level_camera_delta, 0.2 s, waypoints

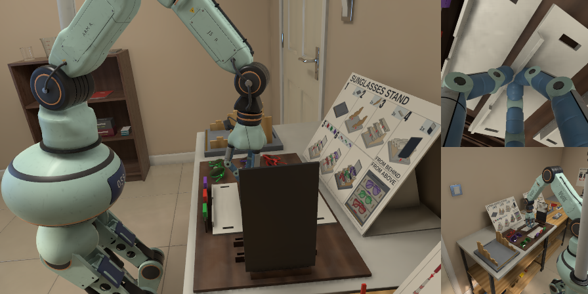R 27 400 719, -13 99 -1, 99 13 4, 0, tips 0 -10 145, 4 4 146, -5 4 145. Base. Camera 473, -3 40 92, 100 9 0

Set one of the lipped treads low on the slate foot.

R489482522500500500542t500528480i465478462m534480465 B500500500
